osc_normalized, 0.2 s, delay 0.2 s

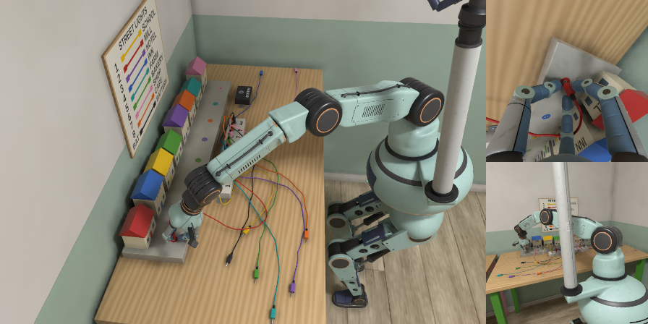R 638 396 819, 42 -3 -91, 90 -8 42, 21, tips 0 -19 147, 16 9 146, -16 9 146. Base. Camera 329 1077 1790, 11 -71 -69, -99 -13 -2

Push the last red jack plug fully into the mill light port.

[0.004, 0.000, 0.001, 0.005, 0.010, 0.014, 0.68, 0.000, 0.000, 0.000, 0.000, 0.000, 0.000, 0.000, 0.000, 0.000, 0.000, 0.000, 0.000]
